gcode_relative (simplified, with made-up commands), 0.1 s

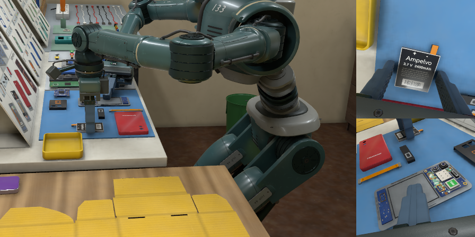R 409 -6 18, 26 86 -43, 96 -28 1, 0. L 464 209 16, -1 0 -100, -1 -100 0, 63. Base. Camera 507 1454 487, -19 -92 -34, -98 19 5

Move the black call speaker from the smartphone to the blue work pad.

T2 G91 G1 X0.5 Y-3.8 Z5.8
